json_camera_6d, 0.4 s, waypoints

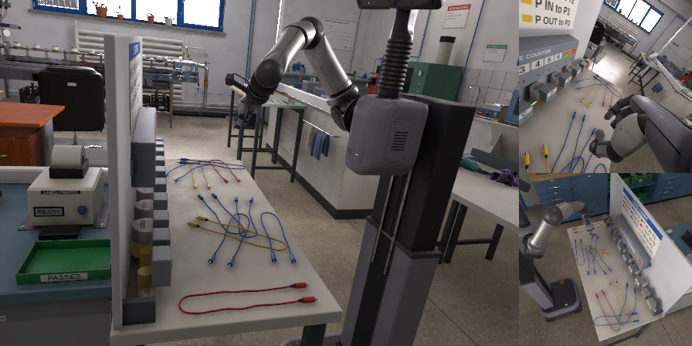R -71 -127 1017, -41 87 26, -11 -33 94, 12, tips 14 22 90, 14 57 91, 5 37 62, -8 34 56. Base. Camera 1352, 10 -94 -32
{"arm": {"position": [-0.071, -0.127, 1.017], "rotation": [-0.904, -0.357, -0.234, -0.113, -0.328, 0.938], "gripper": 0.012, "thumb": [0.014, 0.022, 0.090], "index": [0.014, 0.057, 0.091], "middle": [0.005, 0.037, 0.062], "ring": [-0.008, 0.034, 0.056]}, "base": [0.000, 0.000, 0.000]}

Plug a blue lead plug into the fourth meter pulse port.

{"arm": {"position": [-0.142, -0.116, 1.107], "rotation": [-0.813, -0.565, 0.144, 0.346, -0.269, 0.899], "gripper": 0.012, "thumb": [0.014, 0.022, 0.090], "index": [0.014, 0.057, 0.091], "middle": [0.005, 0.037, 0.061], "ring": [-0.008, 0.034, 0.056]}, "base": [0.000, 0.000, 0.000]}
